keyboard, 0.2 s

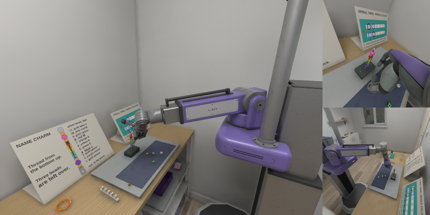R -157 460 796, -29 96 1, 7 1 100, 13, tips 17 25 104, 17 70 105, 7 36 86, -8 31 78, -18 32 70. Camera 1398, 0 30 95, 100 0 0

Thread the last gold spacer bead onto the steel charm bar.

> d8 f17 s39 q11 l4 x5 thumb 0 5 0 index 0 -5 -1
